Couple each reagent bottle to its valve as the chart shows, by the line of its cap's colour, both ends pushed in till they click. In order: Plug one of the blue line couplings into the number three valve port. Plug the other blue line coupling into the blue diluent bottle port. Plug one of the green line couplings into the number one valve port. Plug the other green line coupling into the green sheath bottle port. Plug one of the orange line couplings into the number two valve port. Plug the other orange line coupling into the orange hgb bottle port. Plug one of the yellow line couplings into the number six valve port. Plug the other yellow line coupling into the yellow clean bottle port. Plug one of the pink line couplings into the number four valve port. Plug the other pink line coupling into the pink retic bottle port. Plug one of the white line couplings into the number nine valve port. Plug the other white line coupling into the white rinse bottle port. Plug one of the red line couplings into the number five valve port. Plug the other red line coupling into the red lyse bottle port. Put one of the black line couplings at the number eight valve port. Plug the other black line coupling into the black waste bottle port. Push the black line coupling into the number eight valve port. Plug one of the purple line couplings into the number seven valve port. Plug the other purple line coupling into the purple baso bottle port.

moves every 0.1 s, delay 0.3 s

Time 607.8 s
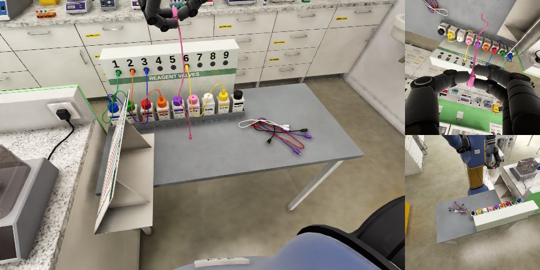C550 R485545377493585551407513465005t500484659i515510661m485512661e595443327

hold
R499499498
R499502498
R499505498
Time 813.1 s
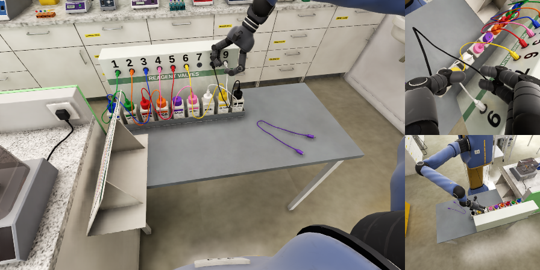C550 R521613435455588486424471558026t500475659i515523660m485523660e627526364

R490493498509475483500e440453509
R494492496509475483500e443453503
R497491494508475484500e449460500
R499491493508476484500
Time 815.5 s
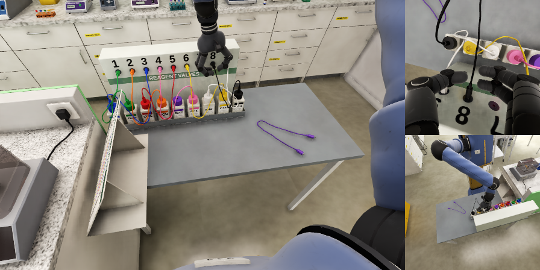C550 R516620440517598505405518474019t500479657i515520659m485521659e581493372

R498499508503499500500t500496502i500503502
R498499507503499500500
R498499504
R499499501
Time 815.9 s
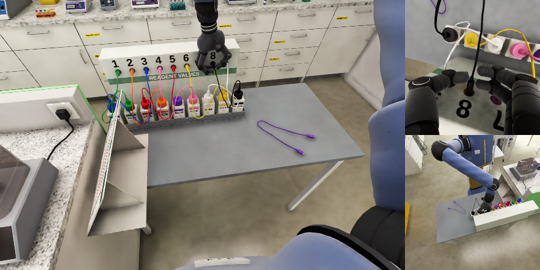C550 R516620444516598509405518473015t500481657i515518659m485518659e580494372

hold
hold
Rt500506500i500496500m500495500
Ri500495500
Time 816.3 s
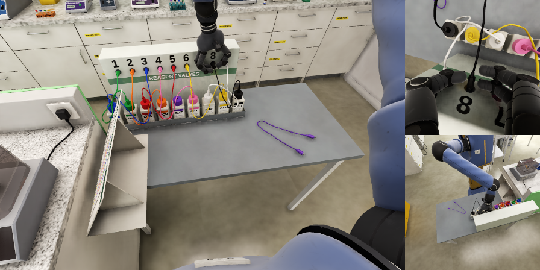C550 R516620447516598511406518473021t500477659i515521660m485521660e580494372

Rt500506500i500495500m500495500
Rt500504500i500495500m500494500
Rt500498500i500495500m500495500
Ri500495500m500499500
Ri500494499
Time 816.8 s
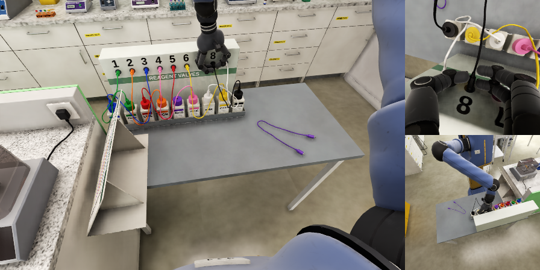C550 R516620447516598511406518473011t500483659i515516660m485516660e580494372

Ri500494500m500501499
R500498499i500494499
Ri500494500
Ri500494499
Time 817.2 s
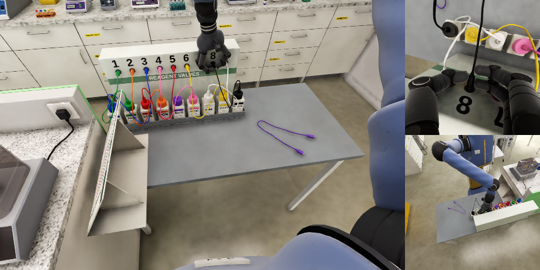C550 R516620446516598511406518473010t500481659i515512660m485515661e580494372

Ri500494499
Rt500508497i500495497m500495498
Rt500514493i500491494m500490496
Rt500519490i500488491m500487493
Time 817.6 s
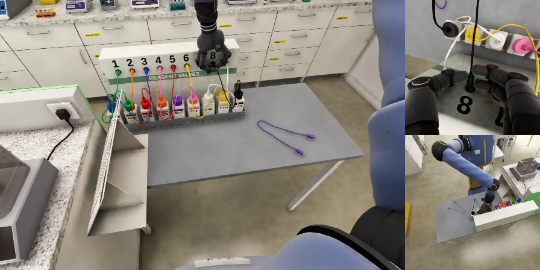C550 R516620447516598511406518473009t500480659i515507661m485515660e580494372

Rt500519489i500486490m500487493
Ri500485491m500487493
Rt500518489i500485491
Rm500486493
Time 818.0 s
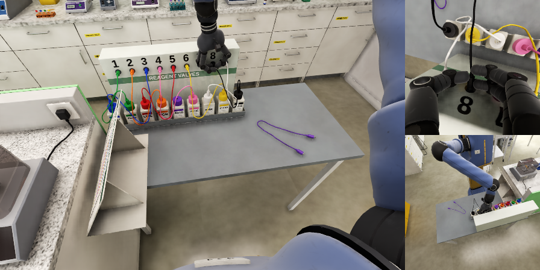C550 R516620447516598511405518473004t500483659i515506660m485512659e580494372

hold
hold
hold
hold
hold
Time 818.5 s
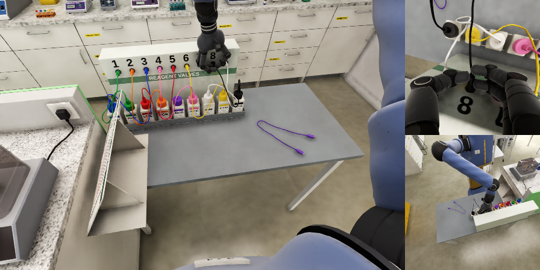C550 R516620447516598511405518473003t500484659i515506660m485512659e580494372

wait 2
R498498500
R497497501499502500500
R496497502498504500500
R496498504498505500500
R496498504498504500500
R497499504499502500500
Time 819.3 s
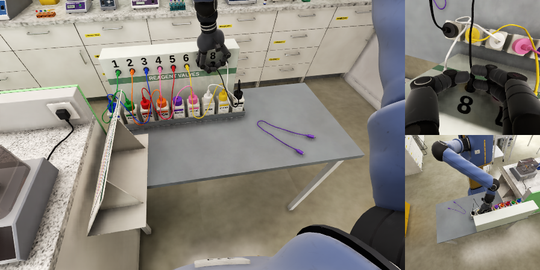C550 R516620447516598510405518474003t500484659i515506660m485512659e580495373

R498500506503500500500
R498500508506499500500
R498499507501500500500
R497497506495501500500e484503504
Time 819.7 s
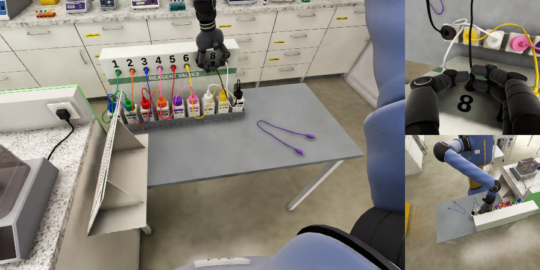C550 R515620447516598507404517479003t500484659i515506661m485512659e577496374

R497497507494501499500
R497497508495501499500
hold
hold
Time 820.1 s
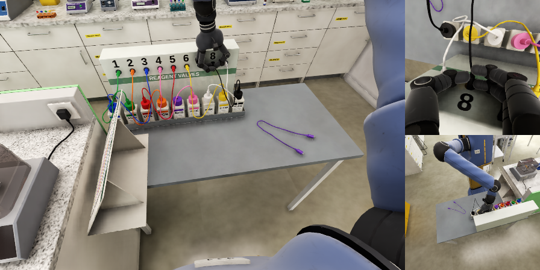C550 R515620449516598507404517479003t500484659i515506661m485512659e576496375

R498499507
hold
R498499504
R498499501
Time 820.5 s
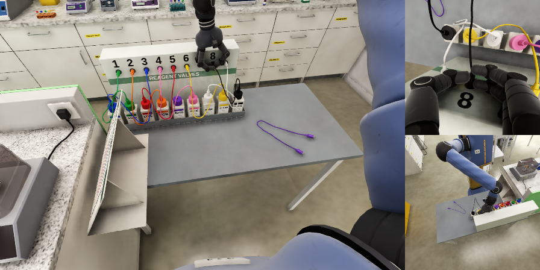C550 R515619449517599503404517479003t500484659i515507661m485512660e573496376

R499499500
R499499500
hold
hold
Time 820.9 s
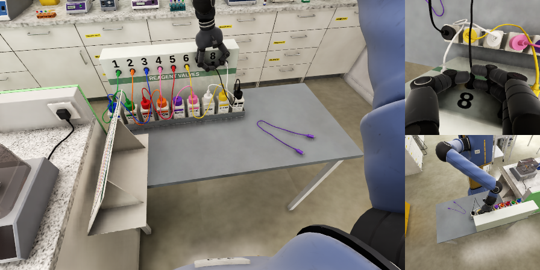C550 R515620449517598503404517479003t500484659i515506661m485512659e574496375

hold
hold
hold
R499499500t500517490i500486491m500488493
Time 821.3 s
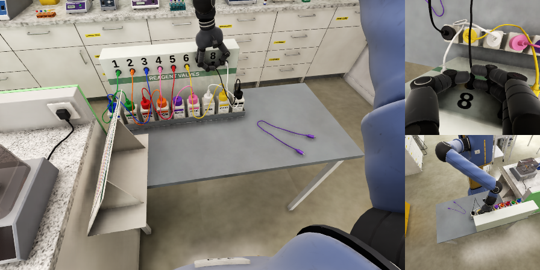C550 R515619448517599503404517479003t500484659i515506661m485512659e574496375

Rt500509494i500496495m500495496
Rt500499499i500509499m500505500
Rt500494501i500514500m500508501
Rt500493501i500514500m500509501
Rt500494501i500510500m500508501
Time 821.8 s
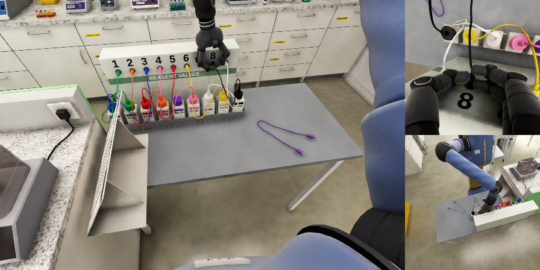C550 R515619448517599503404517479003t500484659i515507661m485512659e574496374

Rt500498500i500503500
hold
Rm500502500
Rt500501500i500499500m500501500
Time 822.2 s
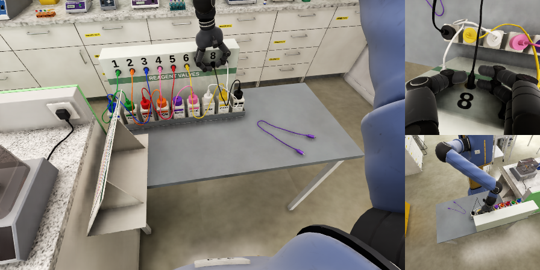C550 R515620448517599503404517479022t500477659i515522660m485521660e574496374

R499498497
R499499495m500499500
R500498493m500498500
R501497489m500497500
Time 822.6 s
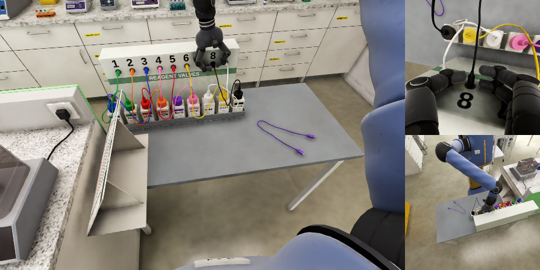C550 R515620448517599503404517479022t500478659i515521660m485523660e574496374

R502492485
R502486483
R503479483500501500500
R504474485500502500500e508487492
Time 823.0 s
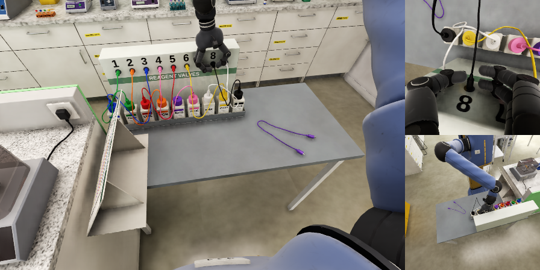C550 R515619445517598503404517479021t500478659i515521660m485522660e576495373

R510477485499505500500e513489492
R520486484499510501500e523498494
R530499484499514502500e535507494
R539511482499518503500e544515494
